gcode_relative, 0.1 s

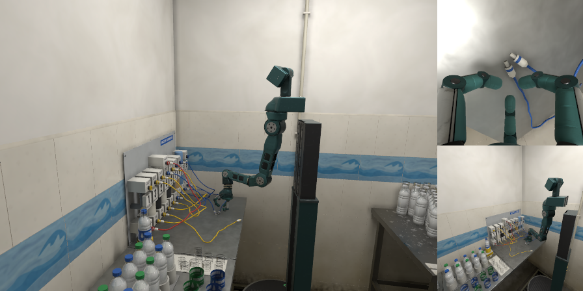R 397 -152 49, 29 -20 -93, 42 -85 31, 30, tips 0 -23 137, 20 12 137, -21 12 137. Base. Camera 313 1631 849, 6 -98 -20, -100 -6 1

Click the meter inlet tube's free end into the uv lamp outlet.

G91 G1 X0.4 Y-4.6 Z-3.9 A2.7 B2.1 C0.1 S30.6
